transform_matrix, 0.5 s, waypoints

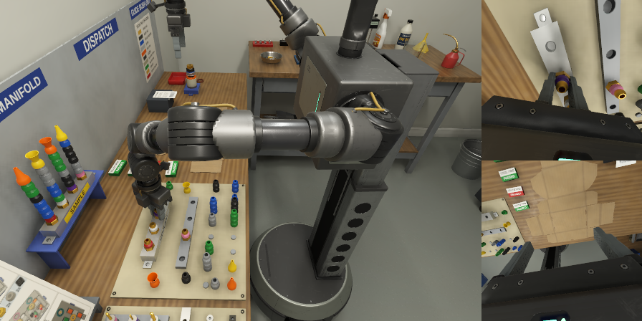R 556 -288 395, 0 0 -100, 0 -100 0, 110. L 606 192 47, 0 1 -100, -83 56 0, 23. Base. Camera 379 734 726, -4 -76 -65, -100 4 2
right matrix: 1.000 -0.001 -0.001 0.556 -0.001 -1.000 -0.001 -0.288 -0.001 0.001 -1.000 0.395; gripper: 0.110
left matrix: -0.557 -0.831 0.001 0.606 -0.831 0.557 0.006 0.192 -0.005 0.002 -1.000 0.047; gripper: 0.023
base: 0.000 0.000 0.000

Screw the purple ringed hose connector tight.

right matrix: 1.000 -0.001 -0.001 0.556 -0.001 -1.000 -0.001 -0.289 -0.001 0.001 -1.000 0.395
left matrix: -0.575 -0.818 0.000 0.606 -0.818 0.575 0.005 0.190 -0.004 0.003 -1.000 0.047; gripper: 0.036
